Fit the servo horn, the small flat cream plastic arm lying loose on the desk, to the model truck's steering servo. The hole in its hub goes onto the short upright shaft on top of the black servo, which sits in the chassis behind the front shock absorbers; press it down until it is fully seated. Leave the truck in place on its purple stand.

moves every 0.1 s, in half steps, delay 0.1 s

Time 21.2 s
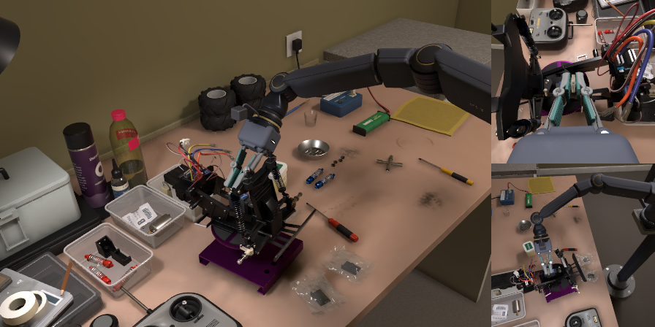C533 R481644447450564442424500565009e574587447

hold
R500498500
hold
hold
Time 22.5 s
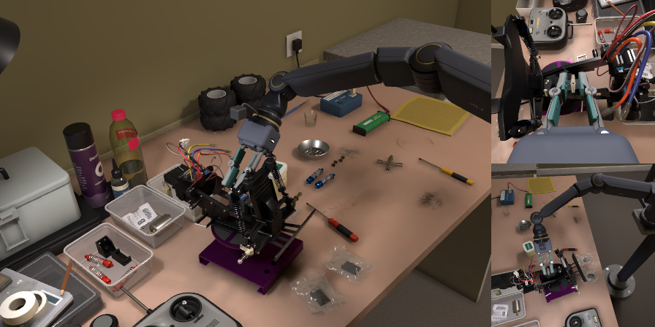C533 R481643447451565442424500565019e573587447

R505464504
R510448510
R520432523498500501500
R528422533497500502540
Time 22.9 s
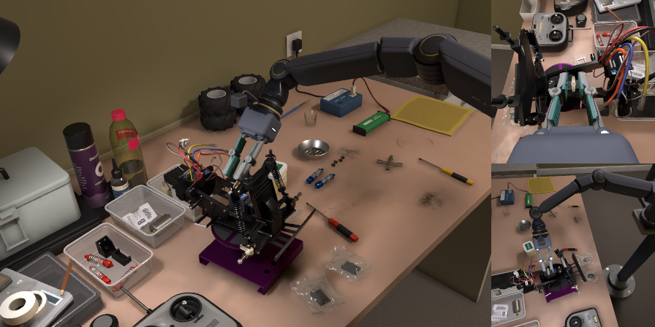C533 R482636449451565442424500565018e575582447

R536424544497500504540e525482507
R541434548496498505540e520490507
R538452543495498503540e512494505
R528466530497500502540e505498502
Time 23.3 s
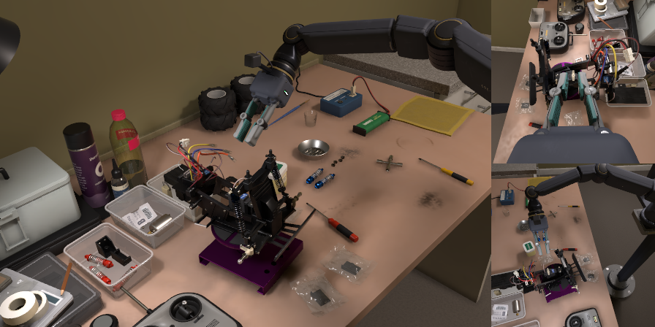C533 R490619458449563441424500565018e580577448

R514484517498500501540
R505496504500500500540
R499500498500500500536
R500500500
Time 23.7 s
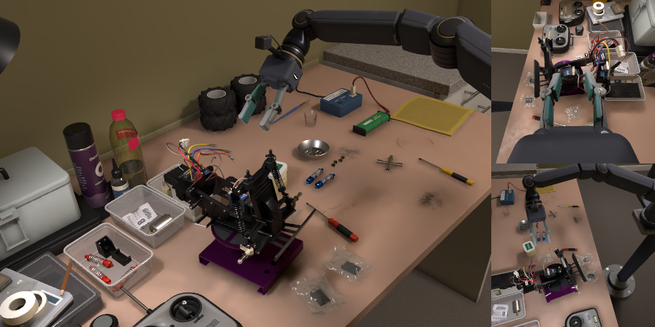C533 R494615462449561440424500565046e581576449

hold
hold
hold
hold
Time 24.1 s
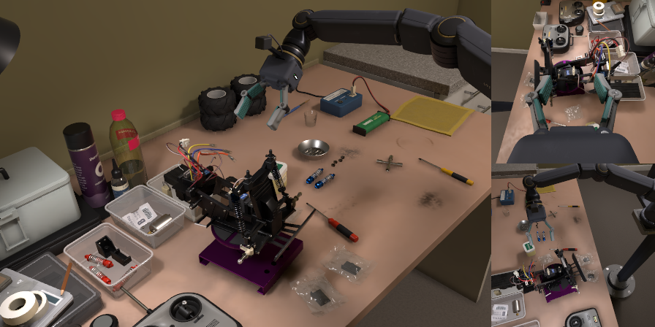C533 R494615462449561440424500565073e581576449

hold
hold
hold
hold
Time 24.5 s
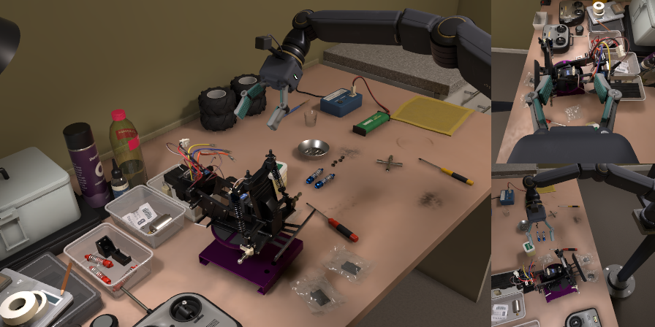C533 R494615462449561440424500565073e581576449

hold
hold
hold
hold
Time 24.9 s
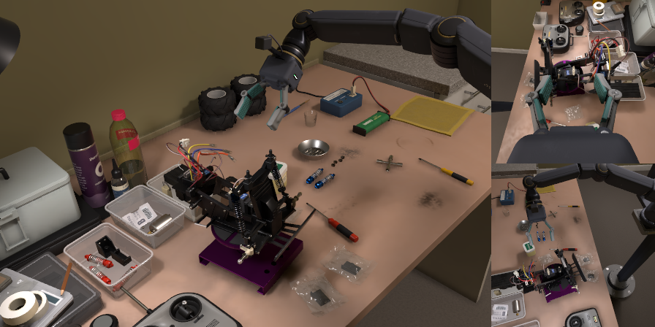C533 R494615462449561440424500565073e581576449

done
